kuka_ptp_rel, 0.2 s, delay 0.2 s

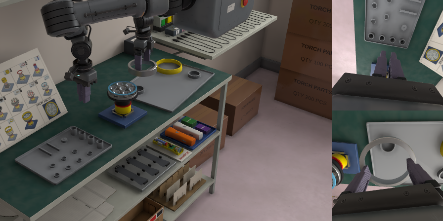R joints 85 22 -120 105 -60 -12 -25, 389 -107 161, 0 0 -100, 26 -97 0, 89. L joints 88 68 -119 123 -63 -18 50, 328 335 199, 1 0 -100, 100 -1 1, 12. Torso joints 591. Base. Camera -791 1467 1125, 47 -71 -53, -82 -57 4

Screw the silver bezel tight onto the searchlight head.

R: PTP_REL {A1 0.70, A2 -6.33, A3 1.48, A4 -1.25, A5 -1.69, A6 1.48, A7 -3.02}
R: GRIP(91.3)
L: PTP_REL {A1 -0.14, A2 -0.02, A3 -0.07, A4 -0.11, A5 0.17, A6 -0.09, A7 -0.12}
SET_torso({t1 1.1})
